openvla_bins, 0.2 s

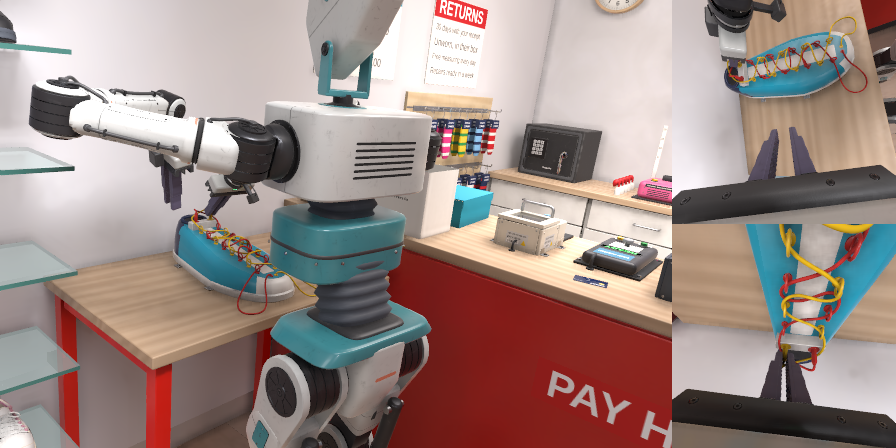R -379 -41 1663, -55 51 67, -72 12 -68, 7. L -402 -57 1351, -15 76 63, 66 55 -51, 20. Base. Camera 1357, 10 -96 -26

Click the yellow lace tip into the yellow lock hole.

128 127 128 128 128 128 1 128 128 128 128 128 128 41 128 128 128
